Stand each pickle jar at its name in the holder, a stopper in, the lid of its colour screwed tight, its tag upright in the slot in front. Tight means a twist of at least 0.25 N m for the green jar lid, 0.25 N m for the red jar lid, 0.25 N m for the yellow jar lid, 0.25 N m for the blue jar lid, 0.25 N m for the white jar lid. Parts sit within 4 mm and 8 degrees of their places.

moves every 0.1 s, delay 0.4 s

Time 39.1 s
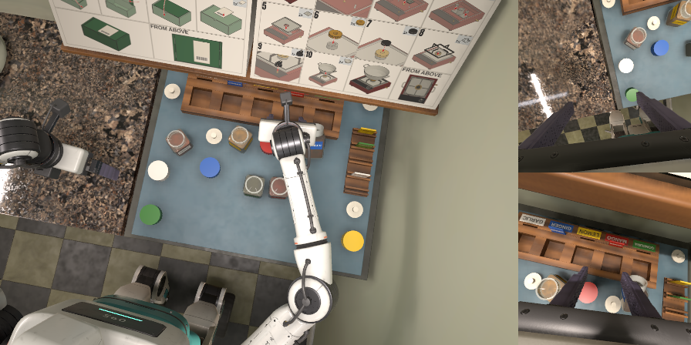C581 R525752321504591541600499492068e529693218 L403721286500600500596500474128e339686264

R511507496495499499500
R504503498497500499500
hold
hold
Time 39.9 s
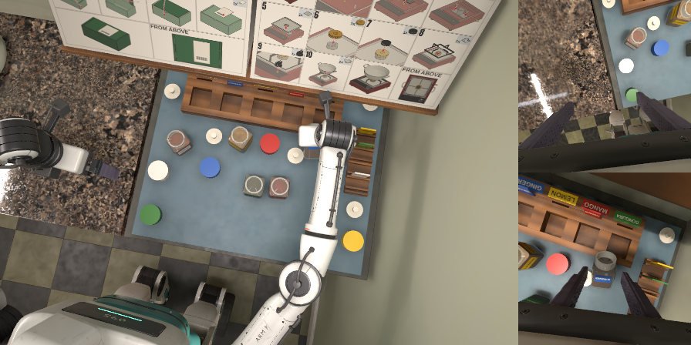C581 R542758313501598522600499499068e524699225 L403721286500600500596500474128e339686264

R500518505
R500519505
R500520505
R500520505
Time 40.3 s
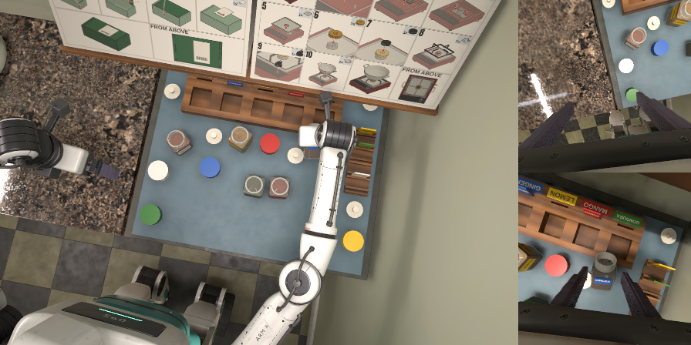C581 R542761314501597523600500500068e524702226 L403721286500600500596500474128e339686264

R500519504
R501512503
R500505502
hold
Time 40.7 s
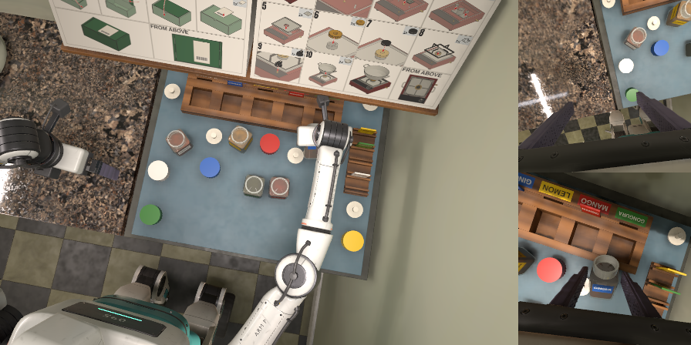C581 R542770316500597523600500500068e522707228 L403721286500600500596500474128e339686264

hold
hold
hold
R501500500500499500460
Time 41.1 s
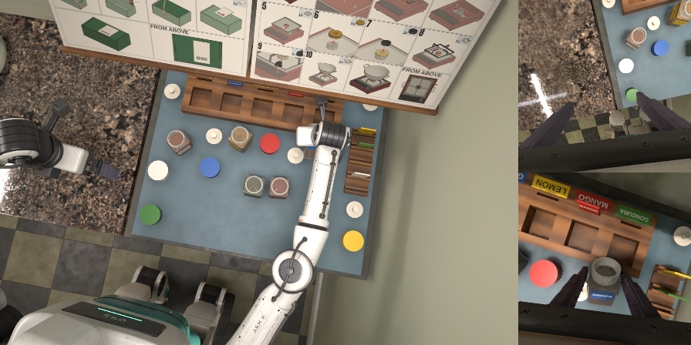C581 R542774317501597523600500499068e521709229 L403721286500600500596500474128e339686264

R500500500500499500460
R499500500500500500460
hold
hold
R500500499500500500460
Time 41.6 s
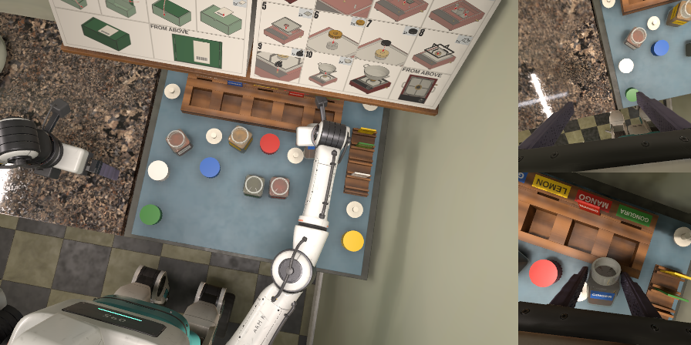C581 R542774317500597523600500500068e520709230 L403721286500600500596500474128e339686264

R500500500500500500490
R500500500500500500490
R500500500500500500490
hold
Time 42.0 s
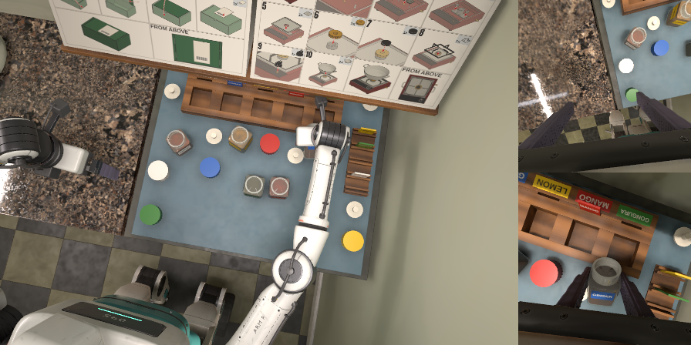C581 R542773317501597523600499500056e521709229 L403721286500600500596500474128e339686264

hold
hold
hold
R500497500
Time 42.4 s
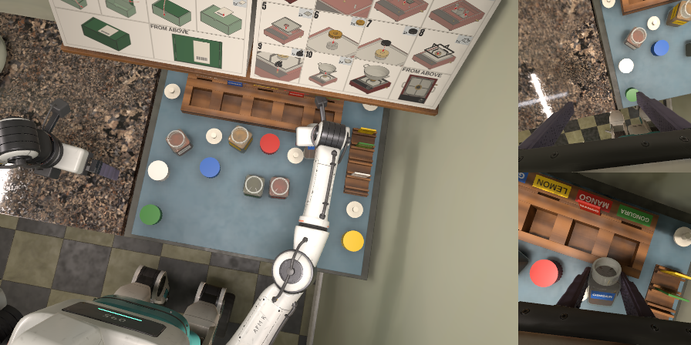C581 R542773317500597523600500500056e521709229 L403721286500600500596500474128e339686264

R500493500
R500484500
R498477501501500500500
R490475507505501500500e508481490
R481476513510502500500
R474479517513503500500
R463484523516504500500
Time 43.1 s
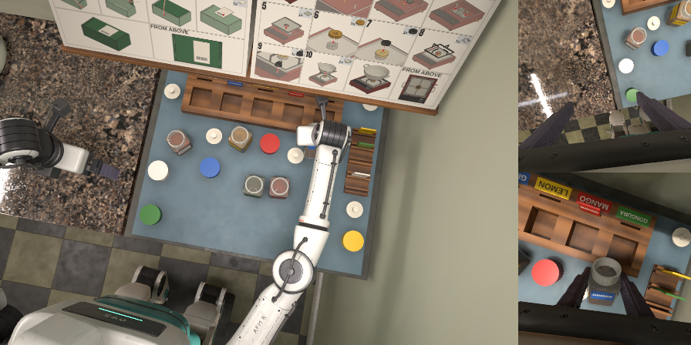C581 R542769317500597523600500500056e520706229 L403721286500600500596500474128e339686264

R454489526518504500500e509488488
R451492526519504499500e502488494
R451494525518504499500e494489501
R450496524517503499500e486490509
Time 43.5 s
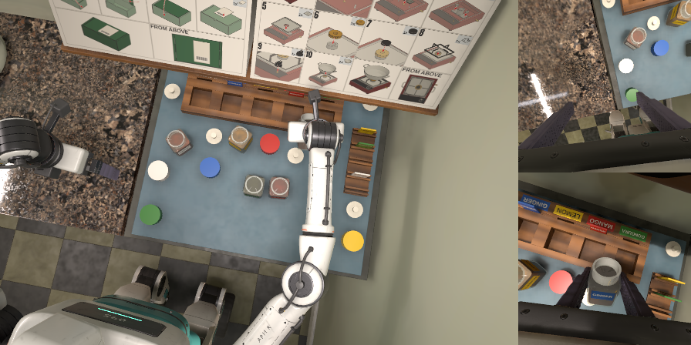C581 R533760324502592539600499496056e528699222 L403721286500600500596500474128e339686264

R450497523516503499500e480491513
R451498522516504499500e475494516
R454500520515504499500e473499518
R460504516512503499500e475505517
